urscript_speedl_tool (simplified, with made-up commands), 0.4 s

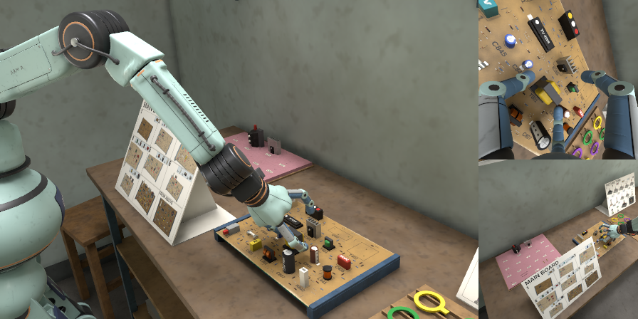R 74 546 845, 52 78 34, 81 -32 -50, 82, tips 0 -49 147, 42 24 146, -43 25 147. Base. Camera 626, -4 40 92, 100 9 0

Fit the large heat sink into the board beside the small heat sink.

speedl(in_tool([0.072, -0.001, -0.044, 0.01, -0.04, 0.09]), a=5)
rq_move(106)
set_thumb([0.000, 0.000, 0.000])
set_index([0.000, 0.000, 0.000])
set_middle([0.000, 0.000, 0.000])
set_base([0.000, 0.000, 0.000])
